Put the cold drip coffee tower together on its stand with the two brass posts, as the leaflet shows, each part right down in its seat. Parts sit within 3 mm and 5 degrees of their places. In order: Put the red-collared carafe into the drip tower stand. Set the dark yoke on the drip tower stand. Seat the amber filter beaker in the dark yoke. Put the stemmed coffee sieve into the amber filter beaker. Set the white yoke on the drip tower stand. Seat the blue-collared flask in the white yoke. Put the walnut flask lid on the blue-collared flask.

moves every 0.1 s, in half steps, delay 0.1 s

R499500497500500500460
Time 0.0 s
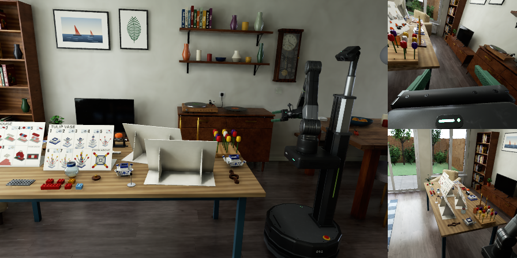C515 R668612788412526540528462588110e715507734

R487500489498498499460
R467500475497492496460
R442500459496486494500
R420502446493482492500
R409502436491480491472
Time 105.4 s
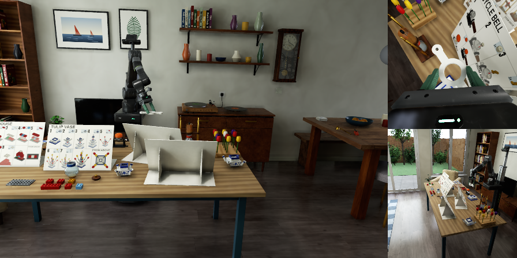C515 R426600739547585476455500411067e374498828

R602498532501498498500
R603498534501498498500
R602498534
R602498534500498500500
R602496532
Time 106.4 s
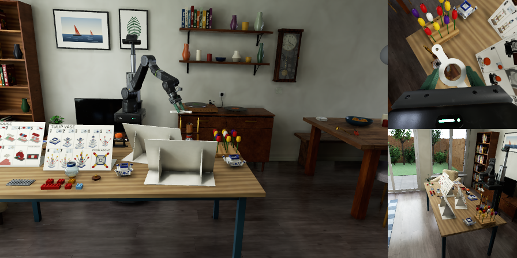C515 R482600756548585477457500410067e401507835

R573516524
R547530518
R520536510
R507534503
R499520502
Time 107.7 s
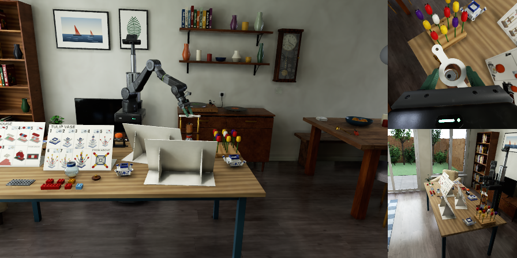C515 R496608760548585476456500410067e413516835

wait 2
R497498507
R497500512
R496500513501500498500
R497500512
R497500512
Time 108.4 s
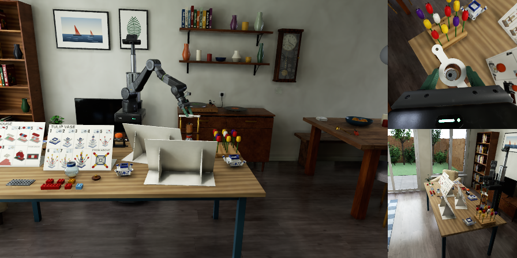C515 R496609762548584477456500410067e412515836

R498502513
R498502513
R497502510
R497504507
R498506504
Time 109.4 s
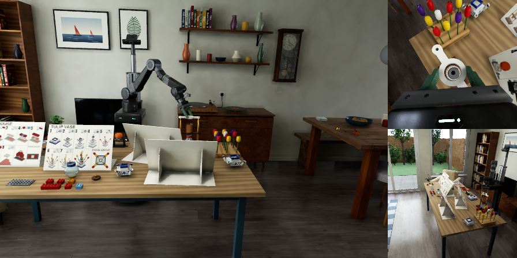C515 R496612765549584477456501410067e413515837

R497508501
R497508501
R497508501
R496510503
R496508503
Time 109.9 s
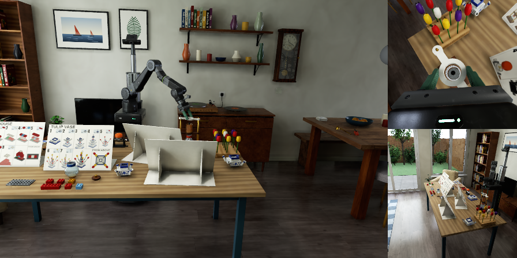C515 R496615765549584477456501410067e414516836

R497504501
R497500501
hold
hold
R497500501500498500516
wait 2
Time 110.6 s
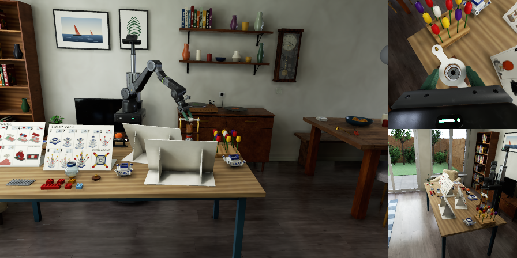C515 R496617765549584477456501410067e414517836

hold
R499496502
hold
hold
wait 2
R488478507
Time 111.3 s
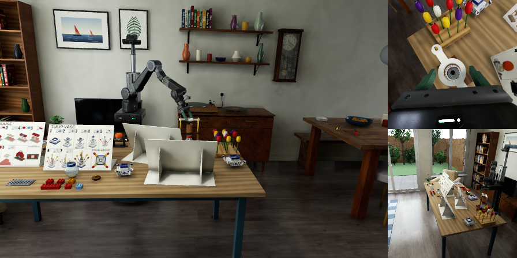C515 R496617765549584477457501410083e414517836

R474460512500500500486
R450446511500502500500
R429446505500504500500
R410460494500506500500
R399478484500508500500
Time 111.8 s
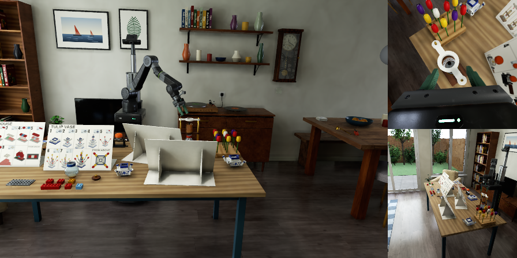C515 R484606766548584476455501411069e406508839

R392490479500510500500
R392490479499510502500
R392490479499512502500
R392490479500512500500
R393488477500512500500
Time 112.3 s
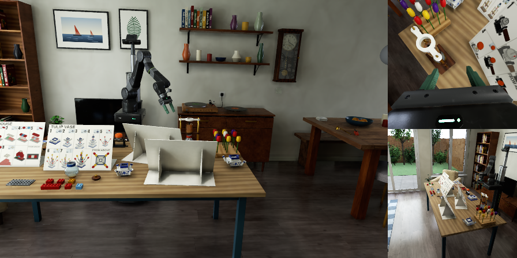C515 R456604760546584471446500416069e391498840

R393488477502512501500
R392490479502514501500
R391490478499514502500
R392490479499514502500
R392488479500516500500
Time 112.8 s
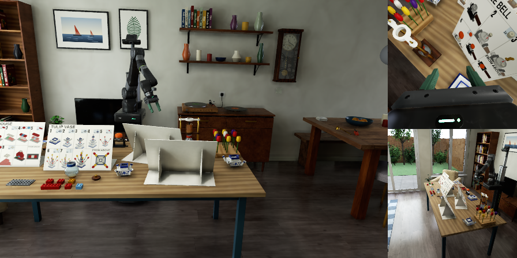C515 R427601753542584466437501423069e378492840

R391490478500516500500
R391490476499516502500
R393490477499516502500
R393488477500516500500
R391490478500518500500
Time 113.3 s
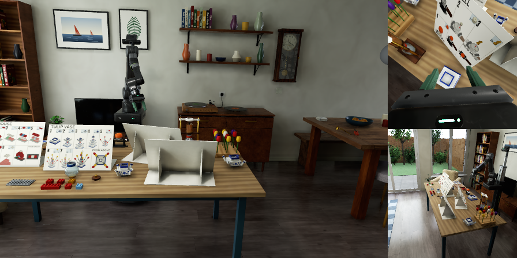C515 R398598747536584460426500433069e366489840

R392490479499518502500
R392490479501518503500
R392492479502516501500
R392494479500516500500
R392492479499518502500
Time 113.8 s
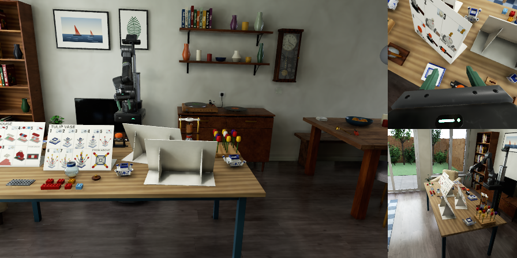C515 R369597740530585456416501445069e355488839

R393492477499518502500
R392494479500516500500
R392496479500516500500
R392496479499516502500
R392496479499514502500
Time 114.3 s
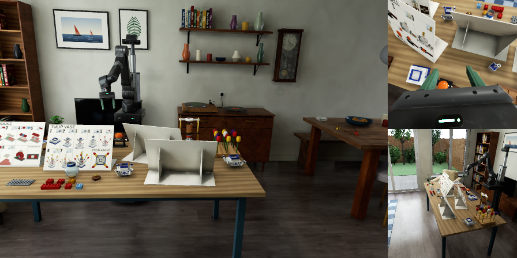C515 R340595734522585452409501459069e346489835

R392498479500514500500
R394498480500516500500
R395498478499514502500
R400498481499512502500
R407498482500512500500
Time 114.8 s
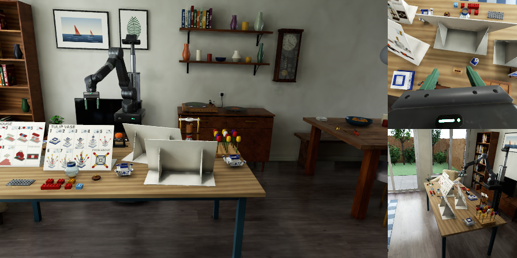C515 R312595727516585449404500471069e335493829

R428498488500510500500
R452498493
R479498497499502502500
R496498500
hold
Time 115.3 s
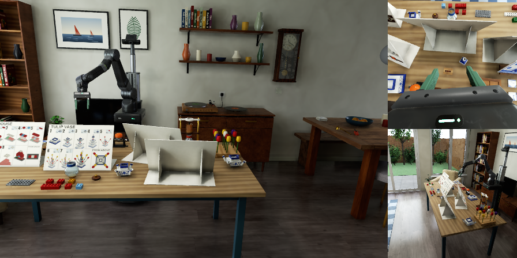C515 R297595724513585449403500476069e328497825

hold
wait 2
R504498502
R505498503
hold
hold
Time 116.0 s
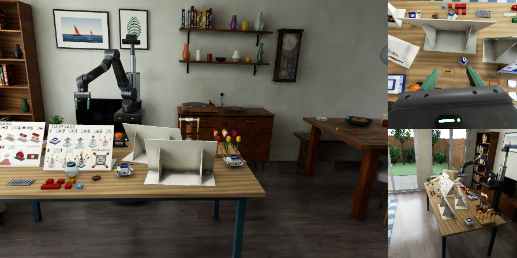C515 R298595724513585449403500476069e328497825

hold
B502499501
B508496504
B517492509
B527487513
B536482518
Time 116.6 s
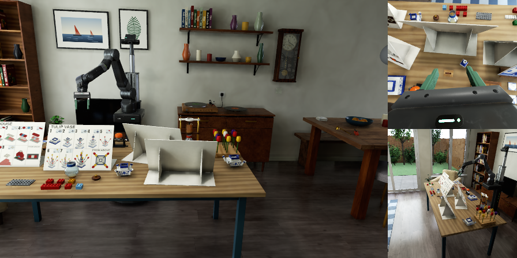C515 R299595719513585449403500475069e327497822

B544479522
B551476525
B556474527
B559472529
B561471531
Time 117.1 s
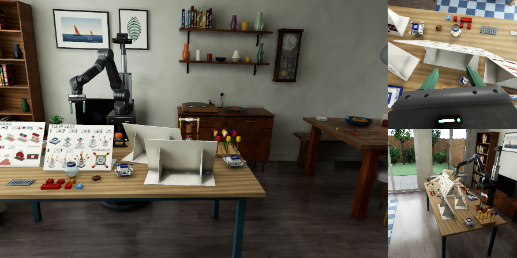C515 R304595689518585450406500466069e323497796

B561471531
B560472530
B557474528
B552476526
B546478523
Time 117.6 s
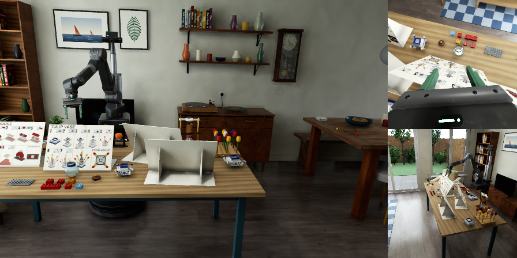C515 R314595652523585453410500456069e321497761

B539481520
B531485516
B522489511
B512494506
hold
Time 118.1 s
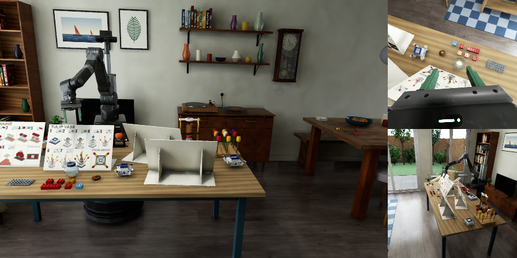C515 R321595633526585454413500450069e322497740

hold
hold
hold
hold
hold
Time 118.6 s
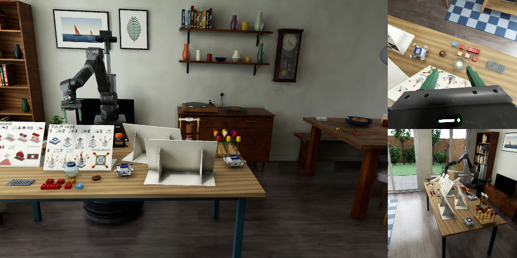C515 R321595633526585454413500450069e322497739

hold
R499518497
R498542490
R496570480
R497586474
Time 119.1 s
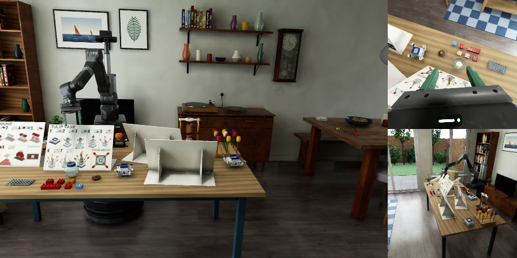C515 R321601632526585454413500450069e322499736

R495598473
R495600473500502500500
R493600472
R493600472
R495596473
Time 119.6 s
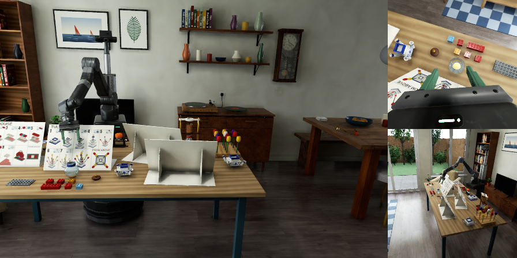C515 R320628623526585454413500451069e321514720

R496588476
R497566483
R496542489
R500518496
hold
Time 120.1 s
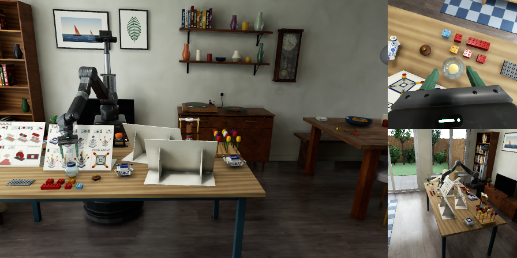C515 R319647618526585454413500451069e320529709

hold
R501498503
R502502501
R504514497
R506526492
R510534489
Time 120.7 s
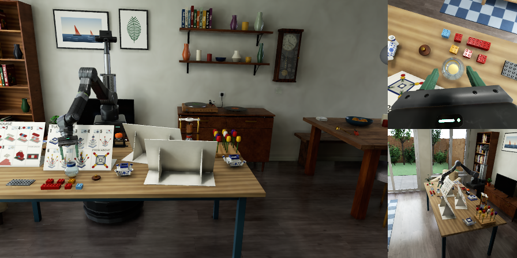C515 R319648617526585454413500451069e320531708

R511534487
R509528491
R505518494497502501500
R503508499
R502502501500500500500
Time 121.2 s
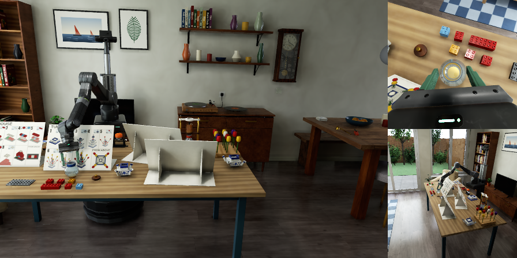C515 R321657614526585454413500452069e321538704

R501498503
R501498503500500500468
hold
hold
hold
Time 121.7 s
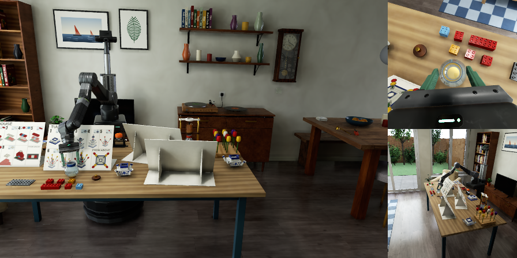C515 R321657614526585454412500452059e321539704

hold
hold
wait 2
R501476503
R503450504
R514424513500498500500
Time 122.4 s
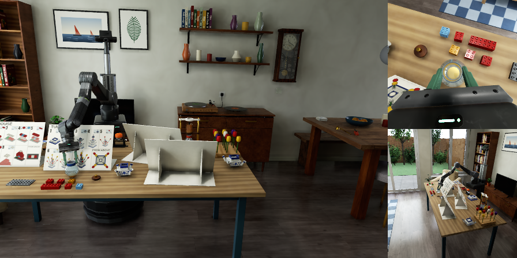C515 R321654614526585454412500452047e321538704

R527412526500496500500
R547412541500492500500
R561422554500490500500
R567428559498488499500
R567430559498488499500
